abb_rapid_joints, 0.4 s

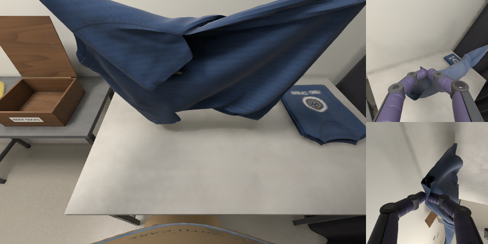R joints 161 42 -126 73 -78 48 -43, 450 -344 520, 49 37 -79, -87 28 -41, 0, tips 0 -9 143, 0 7 142. L joints 152 69 -110 101 -49 33 -142, 456 291 535, 63 -67 -39, -57 -74 35, 0, tips 0 8 148, 0 -7 148. Torso joints 504. Base. Head 0 51. Camera 96 0 567, 62 0 -78, 0 -100 0
T_ROB_R: MoveAbsJ [160.9,41.8,-126.1,72.6,-78.5,48.0,-43.1], vmax, fine, tool0;
T_ROB_R: g_MoveTo 0.0;
T_ROB_R: Set_thumb [0.0,-8.9,143.3];
T_ROB_R: Set_index [0.0,7.3,142.0];
T_ROB_L: MoveAbsJ [152.3,69.1,-109.8,101.4,-48.5,32.6,-141.7], vmax, fine, tool0;
T_ROB_L: g_MoveTo 0.0;
T_ROB_L: Set_thumb [0.0,7.9,147.6];
T_ROB_L: Set_index [0.0,-7.1,147.9];
Set_torso [504.2];
Set_base [0.0,0.0,0.0];
Set_head [0.0,51.5];

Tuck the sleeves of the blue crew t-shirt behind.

T_ROB_R: MoveAbsJ [161.8,40.6,-127.3,69.6,-79.1,48.9,-44.9], vmax, fine, tool0;
T_ROB_R: Set_thumb [0.0,14.3,129.3];
T_ROB_R: Set_index [0.0,-24.4,121.0];
T_ROB_L: MoveAbsJ [152.8,68.5,-109.6,99.9,-49.3,34.0,-142.1], vmax, fine, tool0;
T_ROB_L: Set_thumb [0.0,-26.8,124.6];
T_ROB_L: Set_index [0.0,39.1,111.4];
